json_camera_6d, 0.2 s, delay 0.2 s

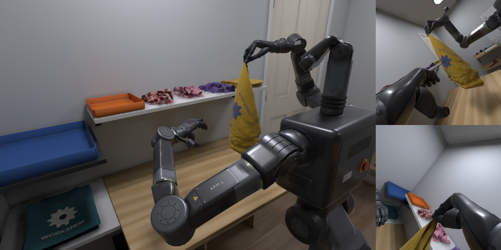R 275 -298 964, -67 68 30, -74 -65 -19, 0, tips 14 46 124, 22 49 125, 5 52 128, -12 47 122, -28 49 110. L 56 49 919, 48 45 76, -41 88 -26, 70, tips 15 -5 124, 21 -89 126, 4 -90 125, -12 -90 122, -27 -90 109. Base. Camera 1493, -5 -94 -35
{"right": {"position": [0.275, -0.298, 0.964], "rotation": [-0.062, 0.352, -0.934, -0.739, -0.645, -0.194], "gripper": 0.000, "thumb": [0.014, 0.046, 0.124], "index": [0.022, 0.049, 0.125], "middle": [0.005, 0.052, 0.128], "ring": [-0.012, 0.047, 0.122], "little": [-0.028, 0.049, 0.110]}, "left": {"position": [0.056, 0.049, 0.919], "rotation": [0.779, 0.184, -0.599, -0.408, 0.875, -0.261], "gripper": 0.070, "thumb": [0.015, -0.005, 0.124], "index": [0.021, -0.089, 0.126], "middle": [0.004, -0.090, 0.125], "ring": [-0.012, -0.090, 0.122], "little": [-0.027, -0.090, 0.109]}, "base": [0.000, 0.000, 0.000]}

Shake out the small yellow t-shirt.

{"right": {"position": [0.275, -0.298, 0.964], "rotation": [-0.062, 0.352, -0.934, -0.739, -0.645, -0.194], "gripper": 0.000, "thumb": [0.020, 0.085, 0.101], "index": [0.018, 0.026, 0.113], "middle": [0.005, 0.035, 0.118], "ring": [-0.012, 0.047, 0.122], "little": [-0.028, 0.050, 0.110]}, "left": {"position": [0.057, 0.049, 0.919], "rotation": [0.779, 0.184, -0.600, -0.407, 0.875, -0.261], "gripper": 0.070, "thumb": [0.015, -0.004, 0.124], "index": [0.021, -0.089, 0.126], "middle": [0.004, -0.090, 0.125], "ring": [-0.012, -0.090, 0.122], "little": [-0.027, -0.091, 0.109]}, "base": [0.000, 0.000, 0.000]}
